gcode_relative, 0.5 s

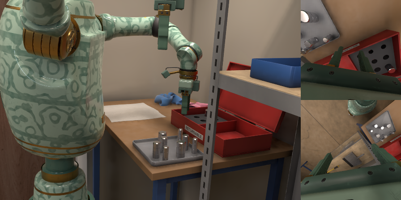R 327 -250 389, 0 0 -100, 0 100 0, 110. L 437 162 110, 0 1 -100, 24 97 1, 43. Base. Camera 311 -1039 449, -1 97 -25, 100 2 5

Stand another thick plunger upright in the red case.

T2 G91 G1 X-58.6 Y-85.8 Z-0.2 A0.0 B0.1 C-13.5 S43.1
